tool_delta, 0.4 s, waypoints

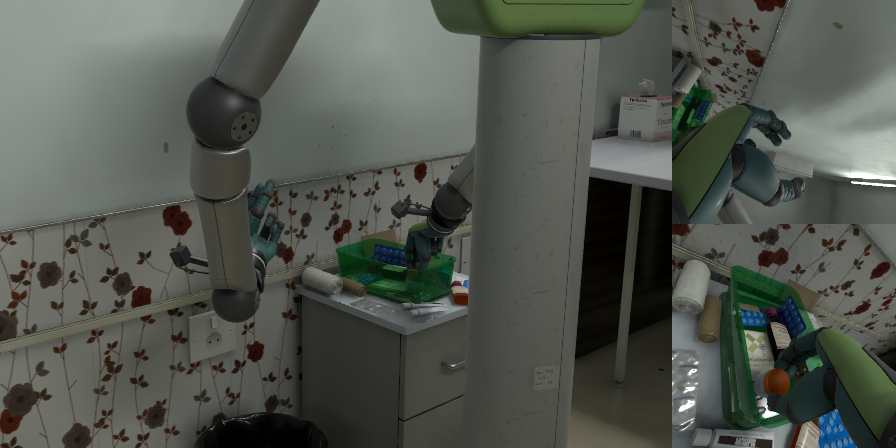R 172 549 1738, -7 99 12, -23 -13 96, 27, tips 15 25 125, 24 67 125, 6 66 125, -10 43 56, -22 42 51. L -114 316 1440, 38 -82 43, 24 -36 -90, 50, tips 15 -14 124, 24 -80 126, 6 -79 125, -10 -41 66, -21 -39 59. Camera 607, 0 25 97, 100 -1 0

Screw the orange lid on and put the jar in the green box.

R500495502500500500485t502529490i496483495m500487495r500500500l500500500 Lt500500500i500500500m500500500l499500500
